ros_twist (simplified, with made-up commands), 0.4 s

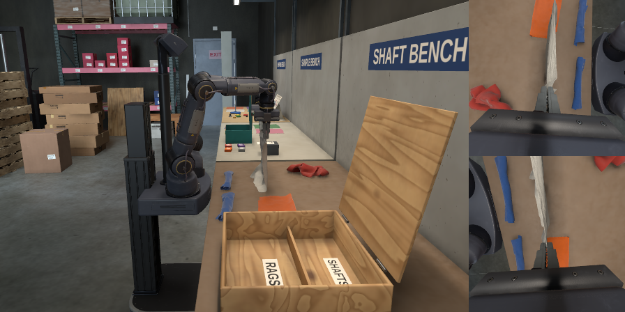R 444 -106 1073, -1 8 -100, 100 0 -1, 2. L 445 125 1073, -1 -43 -90, -100 0 1, 2. Base. Camera 287 -1751 1374, 1 97 -23, 100 -1 -1

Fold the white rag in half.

right_twist: {linear: {x: 0.074, y: 0.000, z: -0.058}, angular: {x: 0.00, y: 0.00, z: 0.00}}
right_gripper: {position: 0.001}
left_twist: {linear: {x: 0.073, y: -0.002, z: -0.060}, angular: {x: 0.00, y: 0.00, z: 0.00}}
left_gripper: {position: 0.002}
cmd_vel: {linear: {x: 0.000, y: 0.000}, angular: {z: 0.000}}
